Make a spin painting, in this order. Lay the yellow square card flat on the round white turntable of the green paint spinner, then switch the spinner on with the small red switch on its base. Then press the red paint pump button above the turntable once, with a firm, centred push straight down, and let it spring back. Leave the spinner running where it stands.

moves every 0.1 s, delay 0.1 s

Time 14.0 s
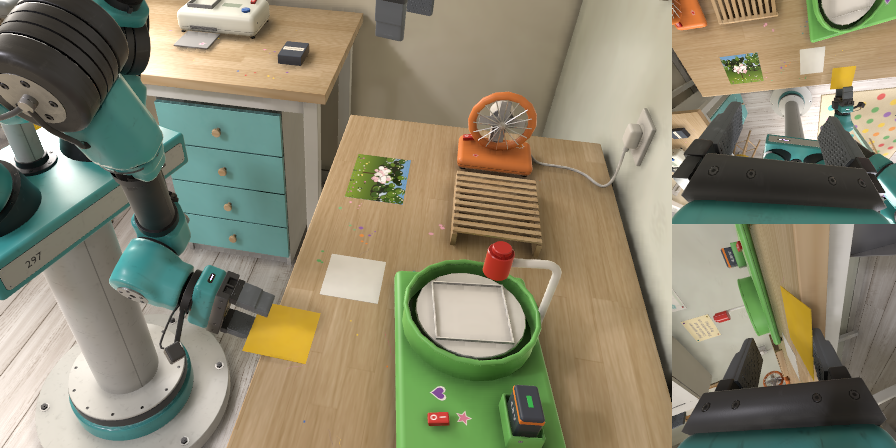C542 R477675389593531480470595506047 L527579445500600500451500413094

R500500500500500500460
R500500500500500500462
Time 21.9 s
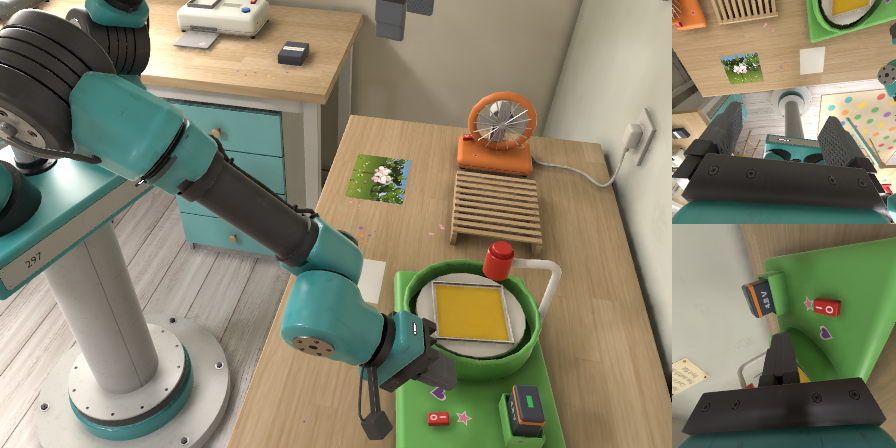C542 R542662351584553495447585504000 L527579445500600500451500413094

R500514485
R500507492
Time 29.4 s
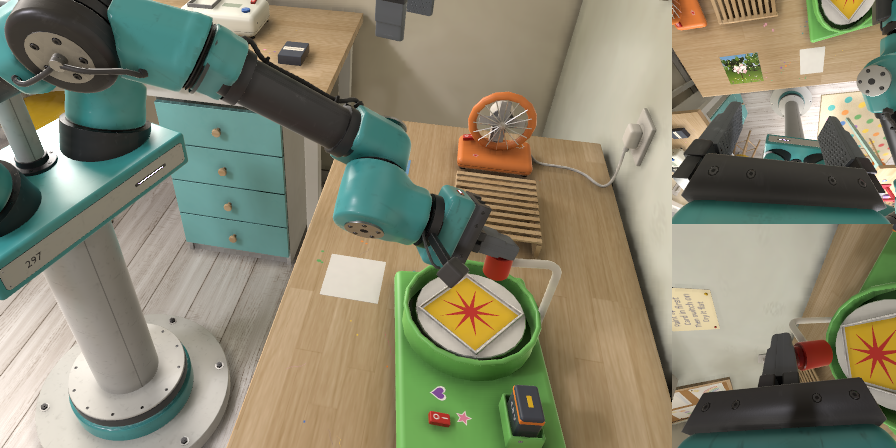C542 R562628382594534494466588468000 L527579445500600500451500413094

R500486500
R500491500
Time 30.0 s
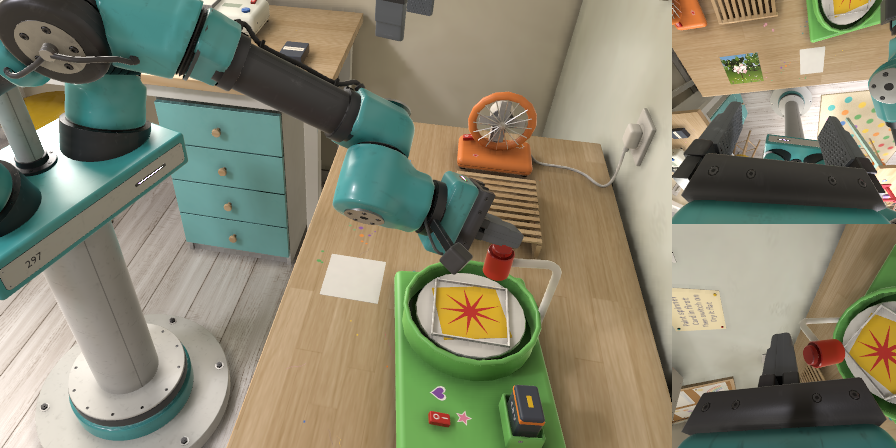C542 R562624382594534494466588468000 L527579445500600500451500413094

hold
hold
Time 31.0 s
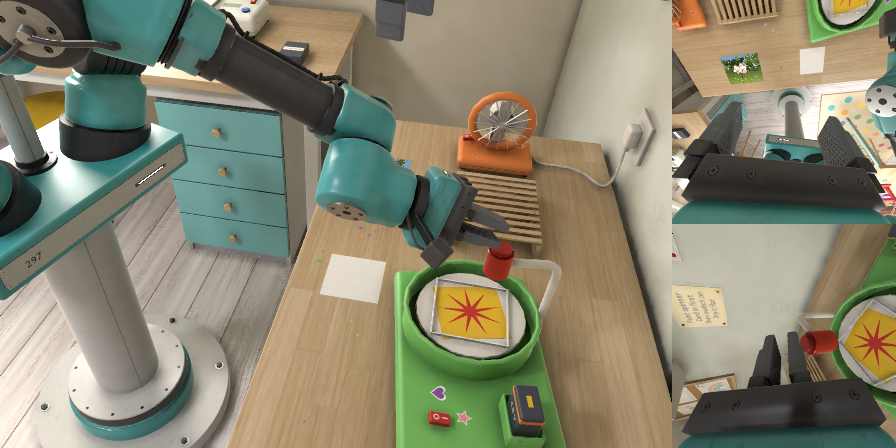C542 R552621382594534494466588468022 L527579445500600500451500413094

R455488504500500500540
R455488503500500500540
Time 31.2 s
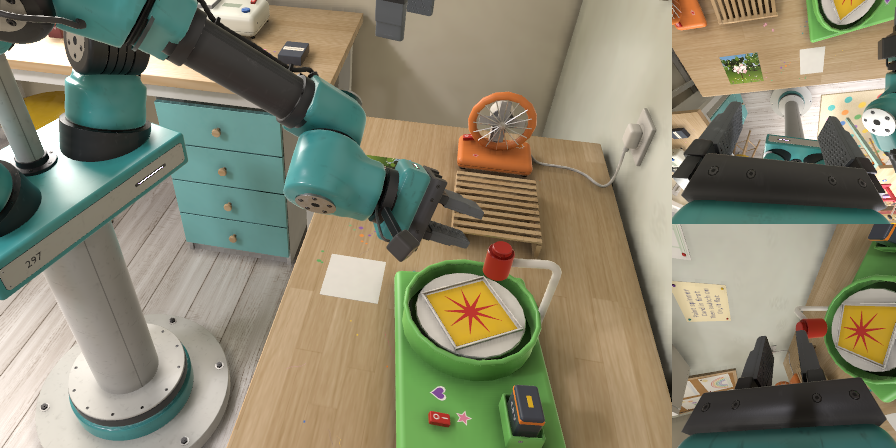C542 R542618383594534494466588468040 L527579445500600500451500413094

R458490503500500500540
R468492502500500500540
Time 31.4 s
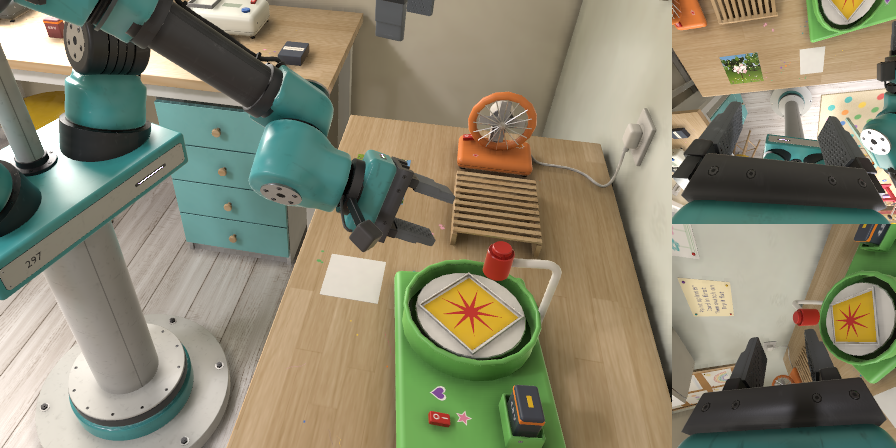C542 R532616384594534494466588468058 L527579445500600500451500413094

R478494501500500501532
R489497501
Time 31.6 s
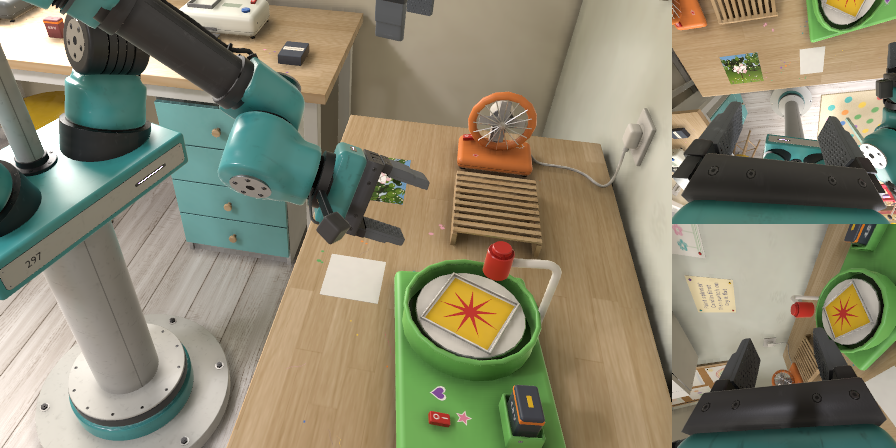C542 R526614384594534494466588468076 L527579445500600500451500413094

R497499500500500500500
hold
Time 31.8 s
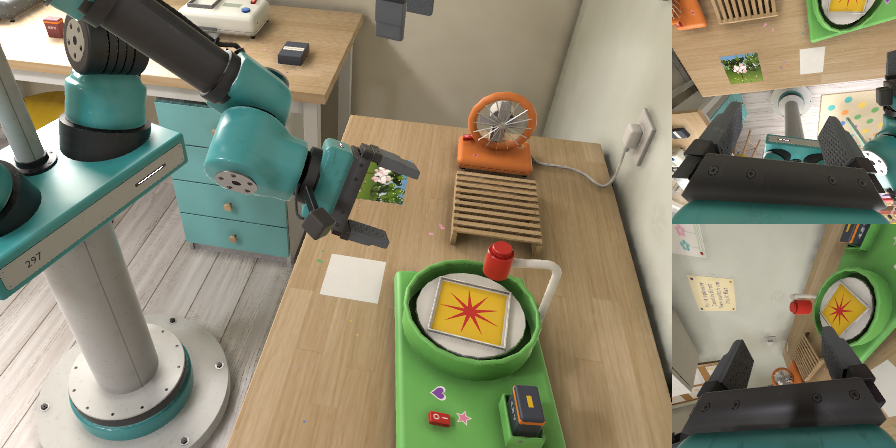C542 R524614384594534494466588468093 L527579445500600500451500413094

hold
R500500500
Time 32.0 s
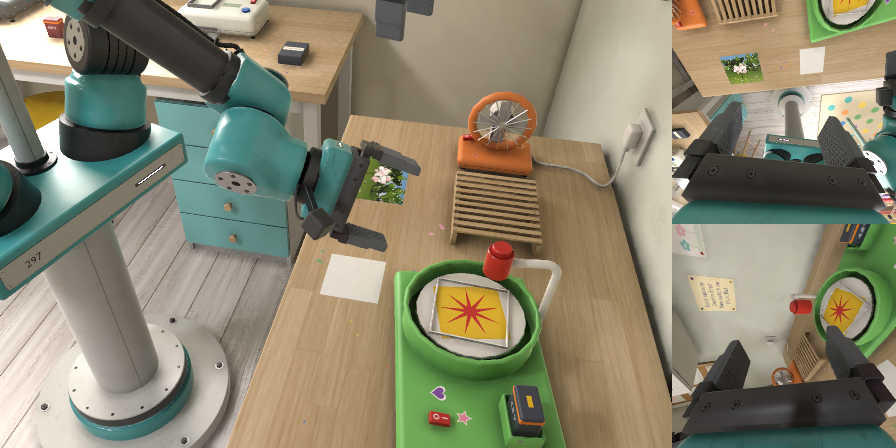C542 R524614384594534494466588468094 L527579445500600500451500413094

hold
hold
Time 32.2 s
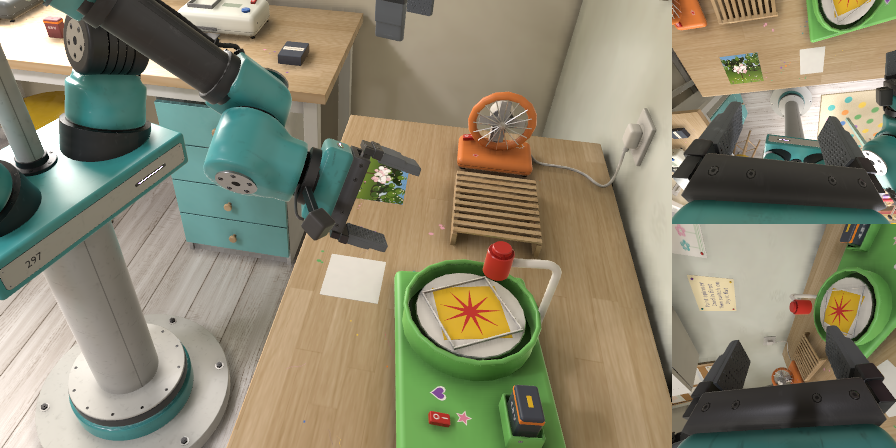C542 R524614384594534494466588468094 L527579445500600500451500413094

hold
hold
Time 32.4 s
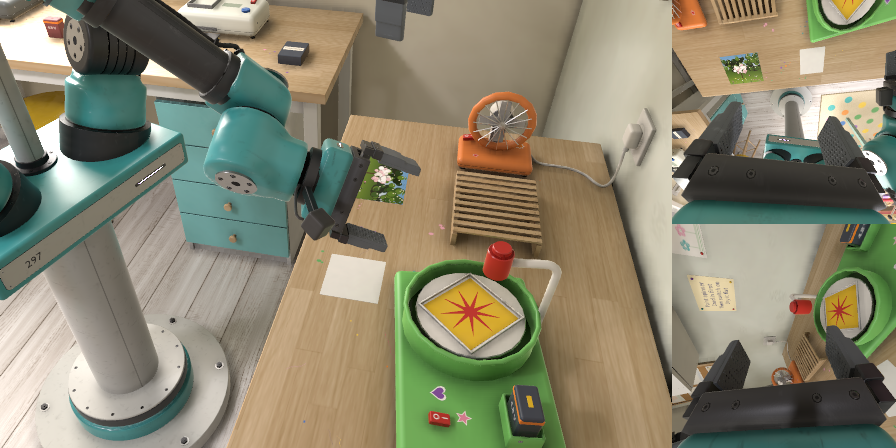C542 R524614384594534494466588468094 L527579445500600500451500413094

hold
hold
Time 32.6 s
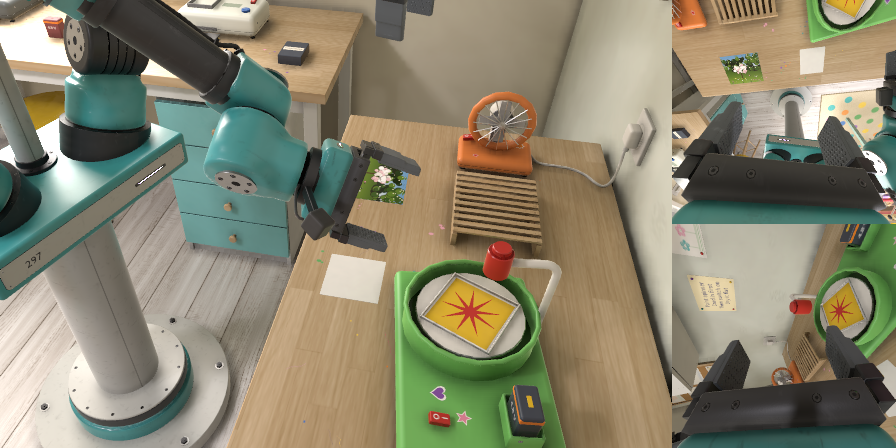C542 R524614384594534494466588468094 L527579445500600500451500413094

hold
hold
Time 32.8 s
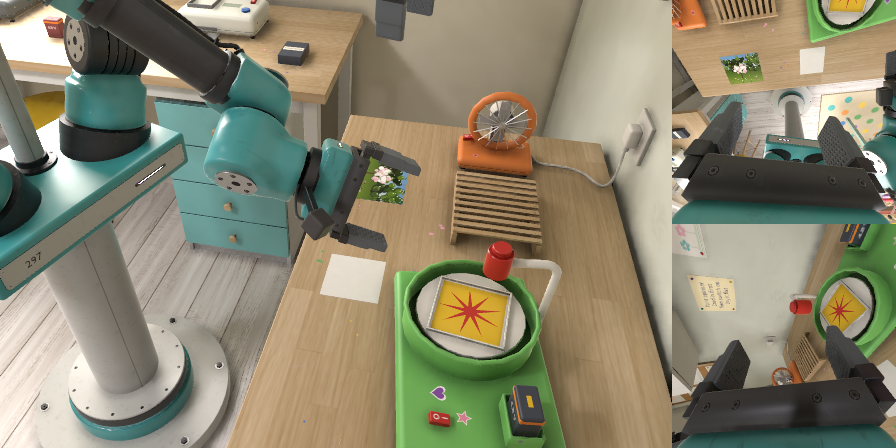C542 R524614384594534494466588468094 L527579445500600500451500413094

hold
hold
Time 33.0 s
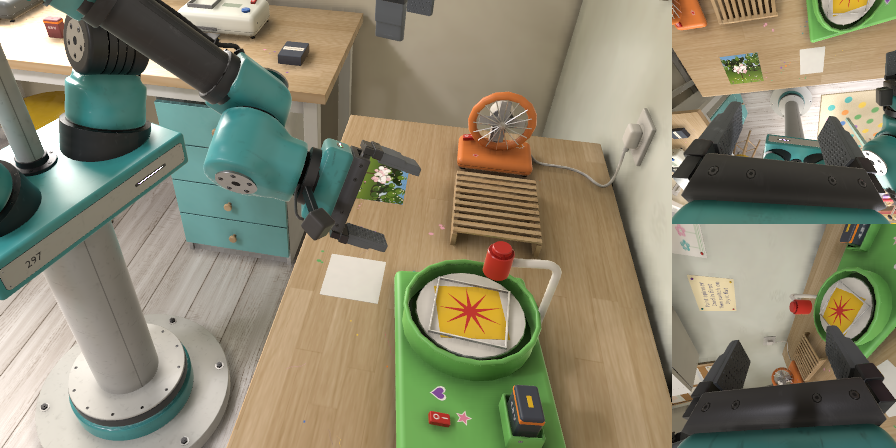C542 R524614384594534494466588468094 L527579445500600500451500413094

hold
hold
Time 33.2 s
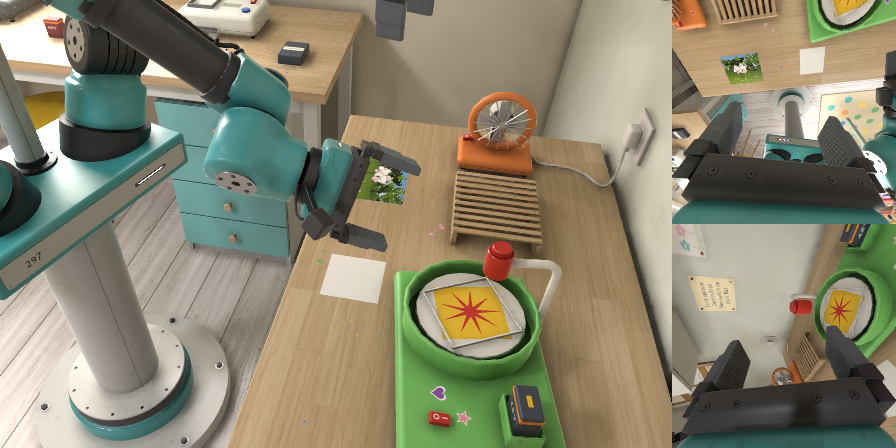C542 R524614384594534494466588468094 L527579445500600500451500413094

hold
hold
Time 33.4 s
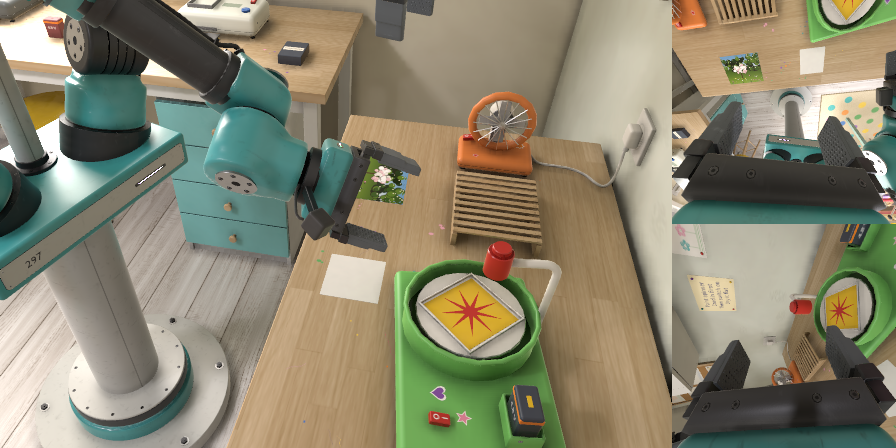C542 R524614384594534494466588468094 L527579445500600500451500413094

hold
hold
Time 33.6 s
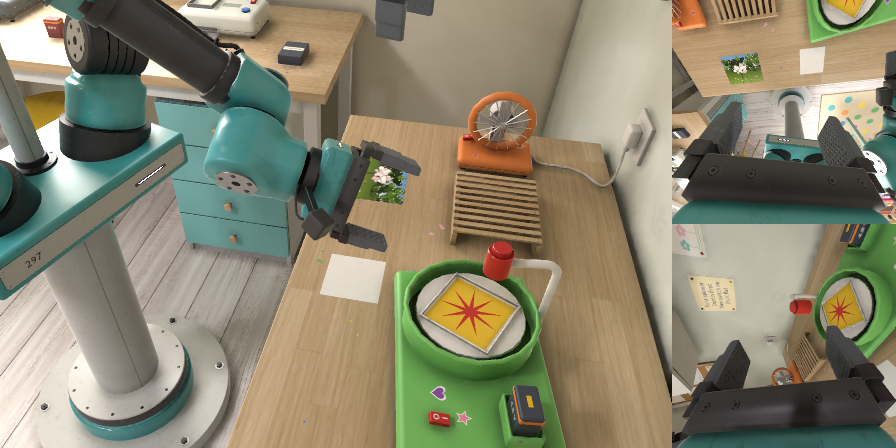C542 R524614384594534494466588468094 L527579445500600500451500413094

hold
hold
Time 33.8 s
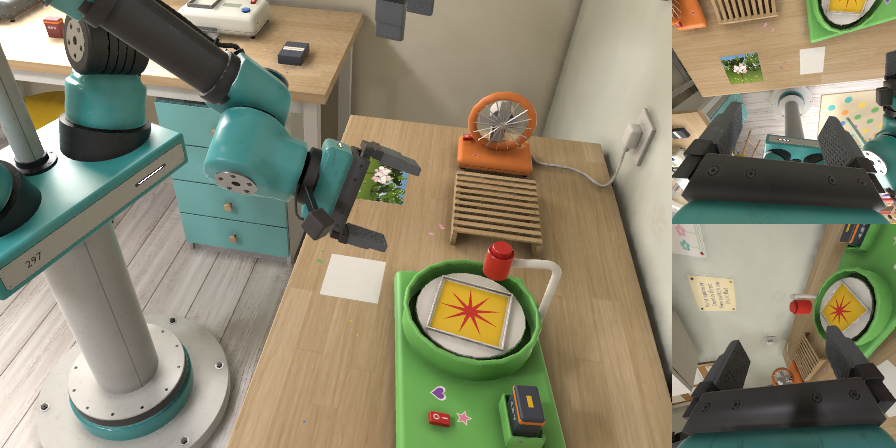C542 R524614384594534494466588468094 L527579445500600500451500413094

hold
hold
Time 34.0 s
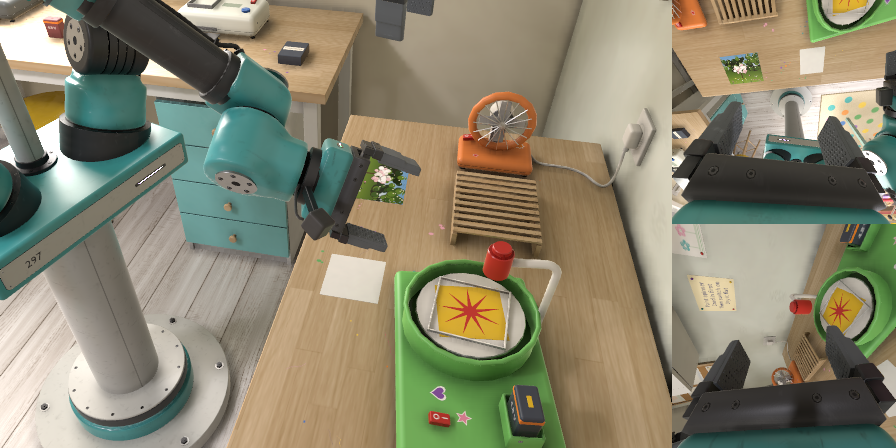C542 R524614384594534494466588468094 L527579445500600500451500413094

hold
hold
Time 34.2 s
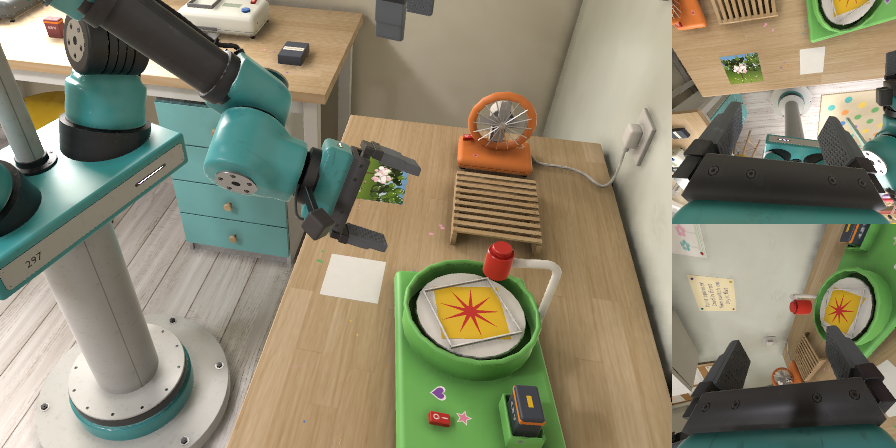C542 R524614384594534494466588468094 L527579445500600500451500413094

hold
hold
